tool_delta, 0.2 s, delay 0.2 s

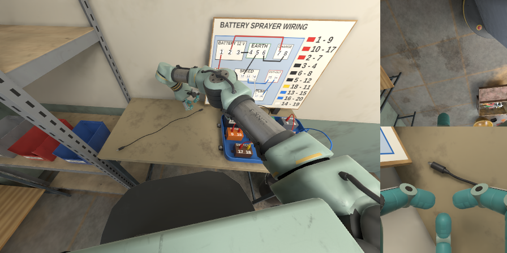R 17 473 559, 50 85 17, -80 53 -27, 22, tips 0 -19 133, 17 10 133, -16 9 133. L -409 205 49, 0 100 0, 99 0 17, 142, tips 0 82 147, 71 -41 147, -71 -41 147. Base. Head -10 50. Camera 530, 0 77 64, 100 0 0

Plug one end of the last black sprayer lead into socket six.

R506492521497487477499t500500500i500500500m500500500 L500500500500500500500 B500500500
